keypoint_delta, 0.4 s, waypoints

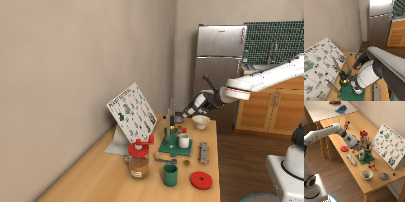R 163 367 845, -67 72 19, 26 0 96, 20, tips 22 37 177, 21 96 178, 9 61 105, -14 57 94, -31 55 84. Base. Camera 568, 0 34 94, 100 1 0

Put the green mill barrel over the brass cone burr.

R494473526532509396485510454t500480500i500520500m500501500l500500500 B500500500
